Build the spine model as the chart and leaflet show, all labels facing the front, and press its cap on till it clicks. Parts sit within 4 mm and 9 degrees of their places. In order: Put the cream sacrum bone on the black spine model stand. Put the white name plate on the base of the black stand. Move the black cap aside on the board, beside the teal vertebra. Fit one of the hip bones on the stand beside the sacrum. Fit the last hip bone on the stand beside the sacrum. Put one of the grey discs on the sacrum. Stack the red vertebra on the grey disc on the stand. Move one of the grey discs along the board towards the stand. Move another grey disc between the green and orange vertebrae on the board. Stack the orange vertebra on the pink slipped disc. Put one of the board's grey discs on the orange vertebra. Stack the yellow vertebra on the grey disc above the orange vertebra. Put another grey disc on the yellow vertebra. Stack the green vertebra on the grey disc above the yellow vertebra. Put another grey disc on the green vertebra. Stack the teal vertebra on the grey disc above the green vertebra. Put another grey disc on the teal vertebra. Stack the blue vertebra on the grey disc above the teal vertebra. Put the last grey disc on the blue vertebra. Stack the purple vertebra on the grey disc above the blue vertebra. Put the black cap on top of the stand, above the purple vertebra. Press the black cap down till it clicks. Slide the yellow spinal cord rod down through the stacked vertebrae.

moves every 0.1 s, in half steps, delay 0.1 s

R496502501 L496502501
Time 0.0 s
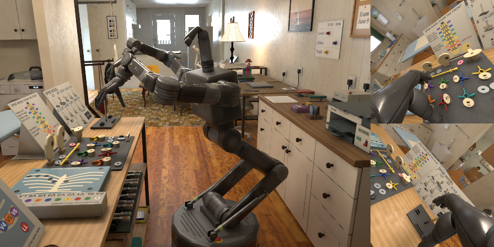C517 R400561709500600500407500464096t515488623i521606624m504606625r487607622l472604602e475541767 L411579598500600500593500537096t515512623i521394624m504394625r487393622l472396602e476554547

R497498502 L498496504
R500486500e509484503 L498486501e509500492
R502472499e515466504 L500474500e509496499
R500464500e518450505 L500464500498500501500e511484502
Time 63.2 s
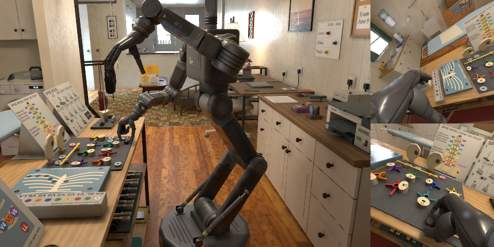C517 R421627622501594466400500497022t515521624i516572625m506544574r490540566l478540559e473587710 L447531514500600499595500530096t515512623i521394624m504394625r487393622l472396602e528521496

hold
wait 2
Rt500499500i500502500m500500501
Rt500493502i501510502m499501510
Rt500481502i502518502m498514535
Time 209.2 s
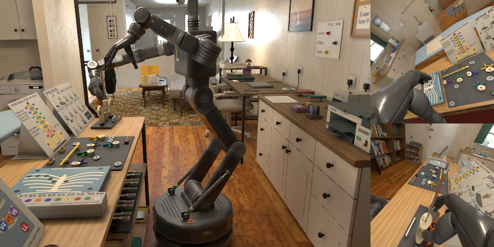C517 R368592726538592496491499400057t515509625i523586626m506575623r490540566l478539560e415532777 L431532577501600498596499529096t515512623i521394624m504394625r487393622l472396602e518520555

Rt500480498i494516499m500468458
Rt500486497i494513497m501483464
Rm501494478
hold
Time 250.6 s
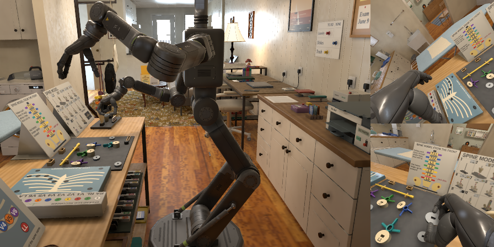C517 R391598650501588453400500498015t517526607i518566608m506545565r490541558l478541553e479587697 L405533521501600497600499503096t515512623i521394624m504394625r487393622l472396602e477522479

R464420606500504500500t499501499i500495498m500500499r500501499l500501499
R464418606499504498500m500500501r500501500
R464418606499504498500m500500502r500501501l501499501
R462418607500504500500r500500502l501499502
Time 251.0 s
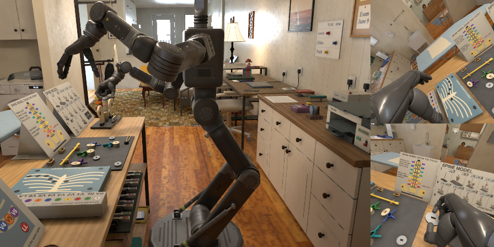C517 R384578675499588453400500501015t517525607i517566608m506545565r490542558l479541552e471577709 L405533521501600497600499503096t515512623i521394624m504394625r487393622l472396602e477522479

R462420607500504500500
R463420604500504500500
R462422607500504500500
R460426611498504501500m500499501
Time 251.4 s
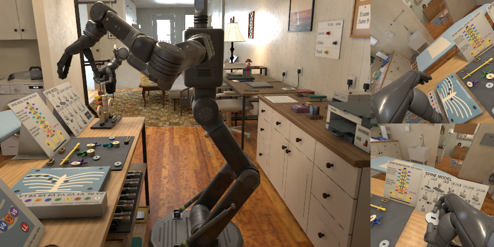C517 R378563694498589454400500504015t517525607i517566608m506545566r490541559l479541554e462565718 L405533521501600497600499503096t515512623i521394624m504394625r487393622l472396602e477522479

R457434617498504501500
R458446619500504500500t500502498i501495498
R459468613500504500500t500503498
R461490602498504501500i501494497m500501499r500501499l500500499
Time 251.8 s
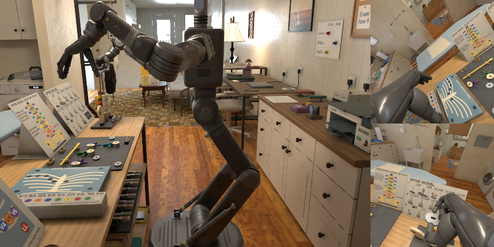C517 R370551719497588453400500506015t517525607i517566608m506544566r490541559l479541554e454549723 L405533521501600497600499503096t515512623i521394624m504394625r487393622l472396602e477522479

R467504579498504501500t500504498i501493497m500501498r500501498l500501498
R473506555500504500500
R481506533t500505498i502492497m500500498r500501498
R485506517m500500498l500500499
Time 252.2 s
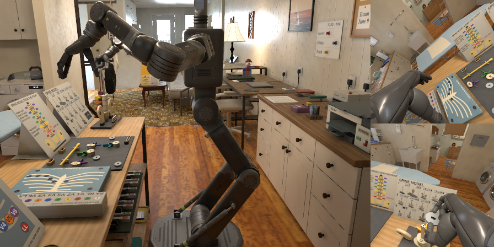C517 R366551731497588453400500507015t517526607i517566608m506545564r490542557l478542552e450542724 L405533521501600497600499503096t515512623i521394624m504394625r487393622l472396602e477522479

Rt499504498i501493497
Rt499502498i500495498
Ri500496498m500500501r500500501l500500501
Rm500500503r500499502
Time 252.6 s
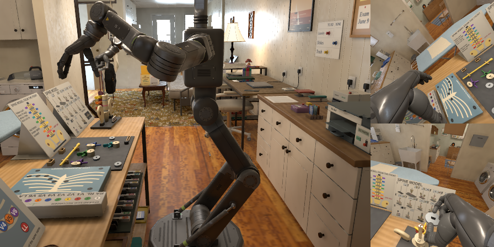C517 R366551731496588453400500508015t517526607i517566608m506545563r490543557l478541552e450542724 L405533521501600497600499503096t515512623i521394624m504394625r487393622l472396602e477522479

Ri501495498l501499502
R495504496t500501499
R501506487
R510508476500498500500
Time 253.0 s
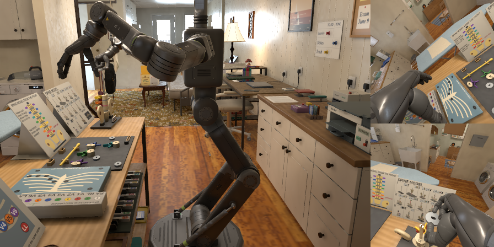C517 R367551729496588453400500508015t517525607i518566608m506545566r490542559l479540553e451543724 L405533521501600497600499503096t515512623i521394624m504394625r487393622l472396602e477522479

R514508471
R510508479
R500506490t500502499
R494510499t499502499
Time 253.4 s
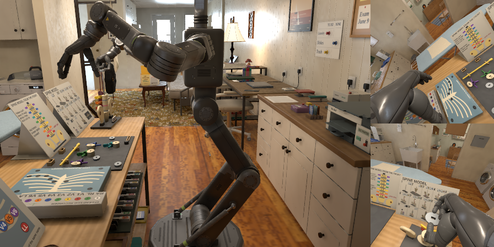C517 R371552724497589454400500507015t517525607i518566608m506545566r490542559l479540553e455548724 L405533521501600497600499503096t515512623i521394624m504394625r487393622l472396602e477522479

R491514501
R491524504m500499501
R492530503r500500501l500500501
R492526503
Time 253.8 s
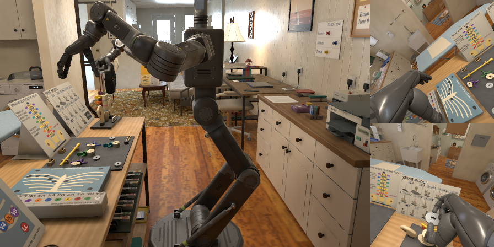C517 R370557724497588453400500507015t517525607i518566608m506544567r490542559l479540554e456550724 L405533521501600497600499503096t515512623i521394624m504394625r487393622l472396602e477522479

R492516503
hold
hold
hold
hold
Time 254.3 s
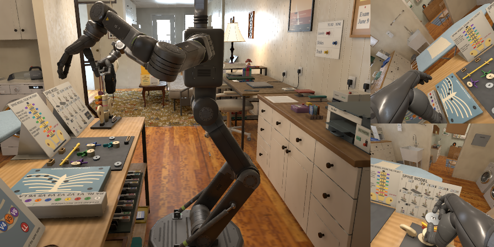C517 R370558724497588453400500507015t517525607i518566608m506544567r490542560l479540554e456551724 L405533521501600497600499503096t515512623i521394624m504394625r487393622l472396602e477522479

hold
R492502503
R494502502
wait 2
R494510502
R496524501
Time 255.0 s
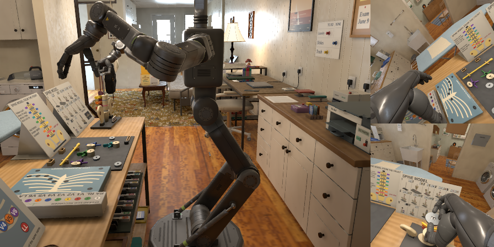C517 R371558724497588453400500507014t517526607i518566608m506544567r490542560l479540554e456551724 L405533521501600497600499503096t515512623i521394624m504394625r487393622l472396602e477522479

R494554499t500502498
R494584502i501494498m500500499r500500499l500500499
R494608502t500502498i501493497m500501498r499500498l500501499
R494616502t500503499i501492497l500501498
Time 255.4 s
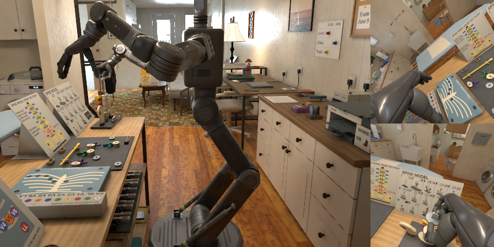C517 R371570724497588453400500507014t517526606i518566608m506544566r490542559l478540554e460557722 L405533521501600497600499503096t515512623i521394624m504394625r487393622l472396602e477522479

R494600502m500501498r500501498
R495574503t500504499m500500498r500501498l500501498
R495548503t500504498m500500498
R495526503
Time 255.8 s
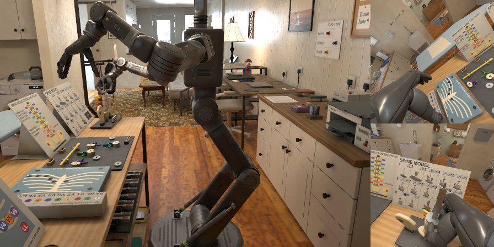C517 R371588724497588453400500506014t517527606i517566609m506545563r490543557l478542551e462563719 L405533521501600497600499503096t515512623i521394624m504394625r487393622l472396602e477522479

hold
hold
Rt500503499i501493498
Rt500501499i500498499
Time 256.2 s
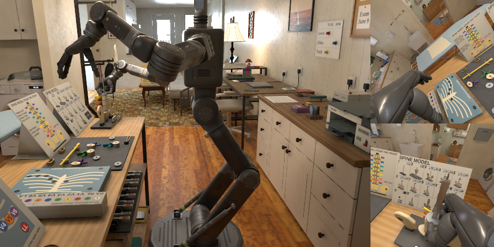C517 R371588724497588453400500507014t517527606i517567609m506545563r490543556l478542551e462563719 L405533521501600497600499503096t515512623i521394624m504394625r487393622l472396602e477522479

Rt500499500i500501500
Rt500498500
R492506503t500497500i500502500
Rt500497500i500502500
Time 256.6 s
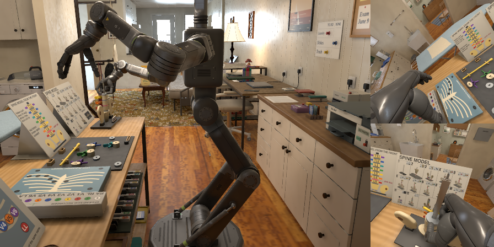C517 R371589724497588453400500507018t517524606i517569609m506545563r490543556l478542551e462563719 L405533521501600497600499503096t515512623i521394624m504394625r487393622l472396602e477522479

Rt499494500i499506499m500500502r500499501l500499501
Ri499506499m500499506r500498504l500500503
Rr500499504l500499504
Rt500499500m500500506r500498504l501498506
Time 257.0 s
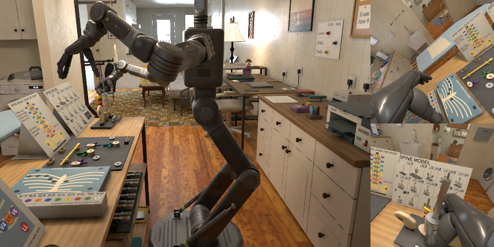C517 R371589723497588453400500507025t516519606i516575608m506544568r490541559l478542554e462563719 L405533521501600497600499503096t515512623i521394624m504394625r487393622l472396602e477522479

Rm500500506r500499505
R492502503i500499500r500499505l501499502
R492498503r500501503l500500502
R493488505m500500501r500500502
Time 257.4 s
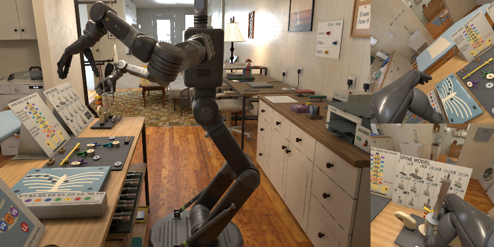C517 R371588723497588453400500507025t516519606i516574608m506544573r490540565l478540558e462563719 L405533521501600497600499503096t515512623i521394624m504394625r487393622l472396602e477522479

R493482505m500500501
R492482503
R492488503l501499501
R492496503
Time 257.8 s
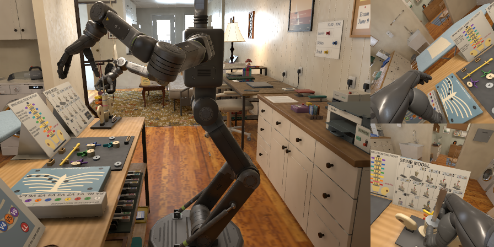C517 R371583723497588454400500507025t516519606i516574608m506544574r490540566l478539559e461561720 L405533521501600497600499503096t515512623i521394624m504394625r487393622l472396602e477522479

hold
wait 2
Rt501499504i500504505m500500504
Rt503491513i501513514m499505522
Rt501480517i503524516m499528544
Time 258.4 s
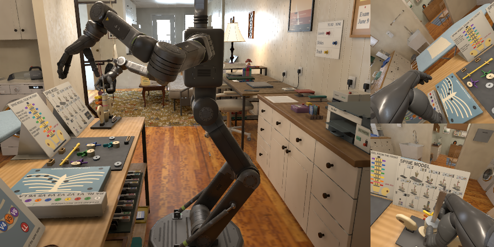C517 R371583723497588453400500507030t517517611i516579614m506543581r490540566l479539560e461561720 L405533521501600497600499503096t515512623i521394624m504394625r487393622l472396602e477522479

Rt497472512i505526510m497551545
Rt498478505i505514504m498555529
Ri505504501m502538510
Rt500495499i503502500m503519500
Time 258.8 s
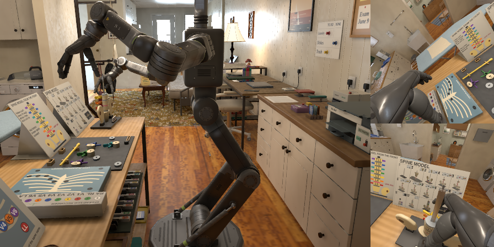C517 R371583723497588453400500507096t516489624i522603625m504599626r490540566l479539560e461561720 L405533521501600497600499503096t515512623i521394624m504394625r487393622l472396602e477522479

hold
hold
Rt499500500
hold
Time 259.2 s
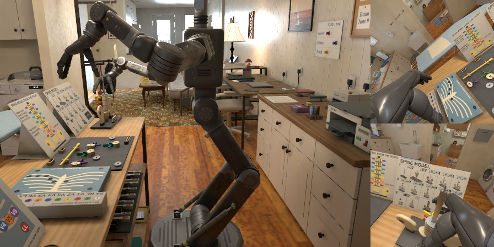C517 R371583723497588453400500507096t516488623i523606624m507606625r490540566l479539560e461561720 L405533521501600497600499503096t515512623i521394624m504394625r487393622l472396602e477522479

hold
R492496503
R493486505
R492468506
R492448506t500502501i500494501m500497500e521496520
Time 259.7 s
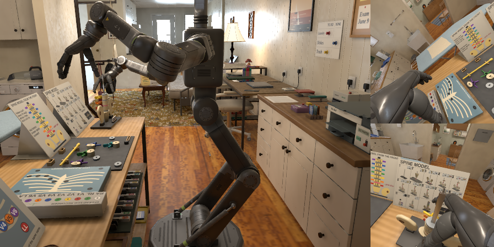C517 R371579724497588453400500507096t515488623i523606624m507606625r490540566l479539560e461560721 L405533521501600497600499503096t515512623i521394624m504394625r487393622l472396602e477522479

R492422510t500508501i500488501m500491500
R495404513499502498500t500511501i500485501m500488500
R495402496499512498500t500512500i500488500m500488500
R496420466500524500500t500512500i500488500m500488500
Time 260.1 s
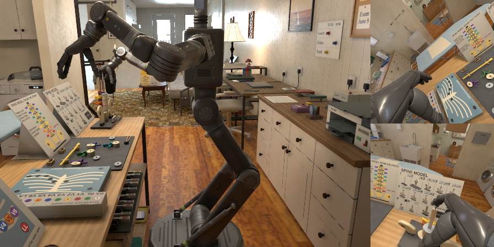C517 R371560724495588453401500510079t515499624i523590625m506595625r490540566l479539560e457553723 L405533521501600497600499503096t515512623i521394624m504394625r487393622l472396602e477522479

R499450425500534500500t500512500i500495500m500488500
R501478392502542499500t500507500i500495500m500495500
R501510375501548497500t500505500m500495500
R500534371499552498500t500504500i500496500m500499500l500500499
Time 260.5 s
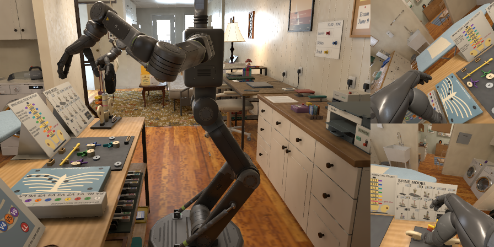C517 R372553708484589458406500534061t515509624i523584625m506585625r490540566l479539560e459560719 L405533521501600497600499503096t515512623i521394624m504394625r487393622l472396602e477522479

R498560377499554498500t500502500i500499500m500498500l500501500
R498574389499554498500t500503500i500498500m500499500
R499582393499554498500t500499500i500501500
R499584396500552500500t500499500
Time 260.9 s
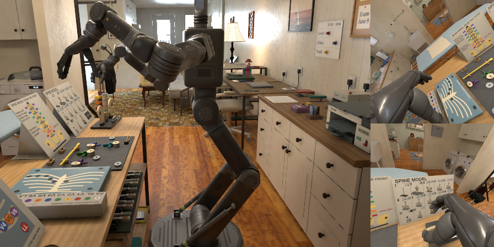C517 R373565682470590467427500568055t515512624i523581625m506583625r490540566l479539560e458573704 L405533521501600497600499503096t515512623i521394624m504394625r487393622l472396602e477522479

R498576409500544500500l500499500
R499566421500534500500
R497548443502524499500
R497532463502514499500
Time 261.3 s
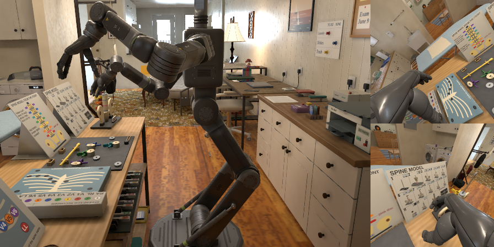C517 R373580664462590478450500586057t515511624i523582625m506583625r490540566l478539560e457579687 L405533520501600497600499503096t515512623i521394624m504394625r487393622l472396602e477522479

R495520482500508500500
R494514492
hold
R494504499
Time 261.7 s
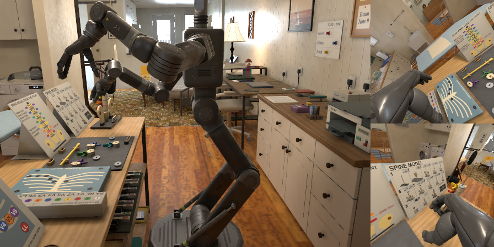C517 R373583660461590480455500589057t515511624i523582625m506583625r490540566l478539560e457580684 L405533521501600497600499503096t515512623i521394624m504394625r487393622l472396602e477522479

hold
hold
B500501501
B497507505
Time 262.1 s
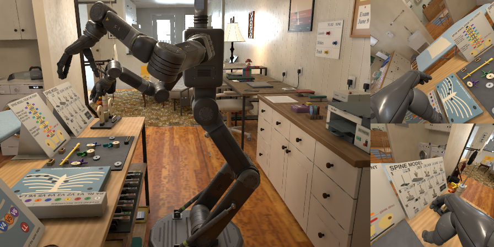C517 R373583659461590480454500589057t515511624i523582625m506583625r490540566l478539560e457580684 L405533520501600497600499503096t515512623i521394624m504394625r487393622l472396602e477522479

B491517514
B485529525
B480540533
B476547538
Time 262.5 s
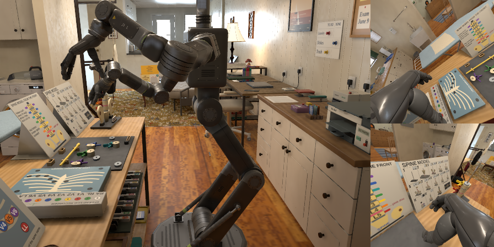C517 R376583640462590477448500586057t515511624i523582625m506583625r490540566l478539560e458580669 L418533503502600497599499510096t515512623i521394624m504394625r487393622l472396602e494521466

B473551543
B473551544
B474549541
B478543536
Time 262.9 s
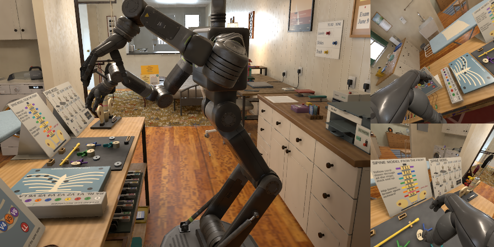C517 R387583599465590473438500578057t515511624i523582625m506583625r490540566l478539560e464580641 L446533469502600498597499523096t515512623i521394624m504394625r487393622l472396602e525522444

B483534528
R489506505499500498500 B488524520
R489506505 B494511510
R491506504
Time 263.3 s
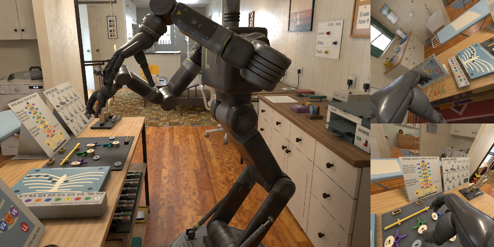C517 R394583581467590471433500574057t515511624i523582625m506583625r490540566l478539560e468580627 L462533455502600498596499529096t515512623i521394624m504394625r487393622l472396602e540522434

hold
hold
hold
hold
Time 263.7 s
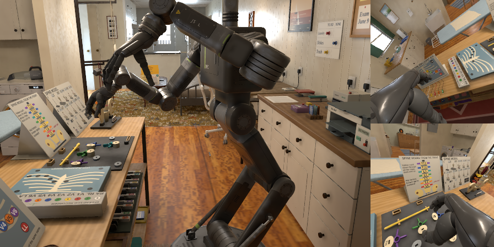C517 R393583583468590470433500574057t515511624i523582625m506583625r490540566l478539560e468580628 L460533457502600497596499529096t515512623i521394624m504394625r487393622l472396602e541522435

hold
hold
hold
hold
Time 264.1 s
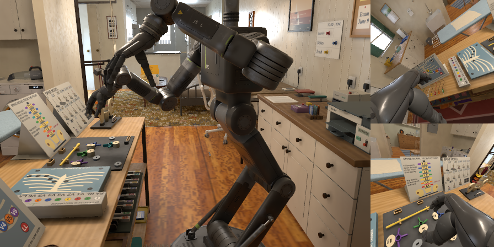C517 R394583582467590470433500574057t515511624i523582625m506583625r490540566l478539560e468580627 L461533456502600498596499529096t515512623i521394624m504394625r487393622l472396602e541522435

hold
R497508499500502500500 L496502501
R497516499500506500500 L496504501500500500500
R496534498500514500500 L496502501
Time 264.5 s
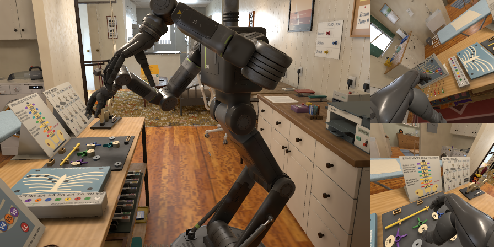C517 R394584582467590471434500575057t515511624i523582625m506583625r490540566l478539560e468581627 L461534456502600497596499529096t515512623i521394624m504394625r487393622l472396602e541522435

R496552498500524500500
R496572498502538499500
R495586496501550497500
R497592495501554497500e528516456
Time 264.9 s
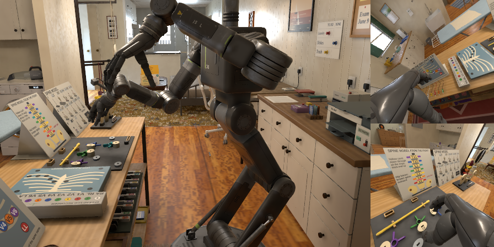C517 R394598582461590481456501590057t515511624i523582625m506583625r490540566l478539560e472583619 L461534456502600497596499529096t515512623i521394624m504394625r487393622l472396602e541522435

R495590496502554499500e524510457
R495580496502546499500e520508462
R495568496502536499500
R493550497500524500500
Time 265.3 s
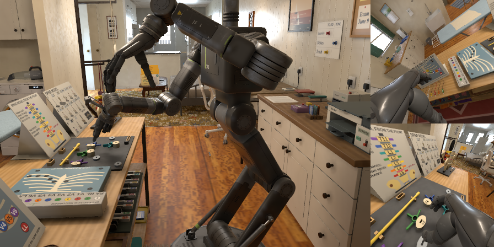C517 R394614582458591495489500599057t515511624i523582625m506583625r490540566l478539560e472582607 L461534456502600497596499529096t515512623i521394624m504394625r487393622l472396602e541522435

R492534498500514500500
R492522498500508500500
R492514498
hold
